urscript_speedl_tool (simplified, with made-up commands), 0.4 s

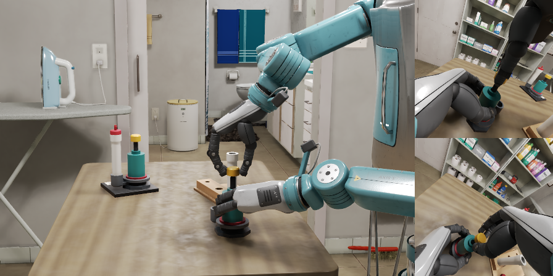R 50 290 1133, 4 100 -3, -96 4 27, 24, tips 16 26 124, 21 65 126, 4 64 125. L 51 361 1128, -39 45 80, 90 1 44, 34, tips 16 -21 124, 21 -69 125, 4 -70 125. Base. Camera 1136, 0 20 98, 100 0 0

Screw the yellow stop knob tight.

right: speedl(in_tool([0.004, -0.002, -0.003, 0.37, -0.31, -1.95]), a=5)
right: rq_move(164)
right: set_thumb([-0.002, -0.003, 0.000])
right: set_index([0.000, 0.008, 0.000])
right: set_middle([0.000, 0.008, 0.000])
left: speedl(in_tool([0.000, 0.000, 0.000, 0.00, 0.00, 0.00]), a=5)
left: rq_move(204)
left: set_thumb([0.000, 0.000, 0.000])
left: set_index([0.000, 0.000, 0.000])
left: set_middle([0.000, 0.000, 0.000])
set_base([0.000, 0.000, 0.000])
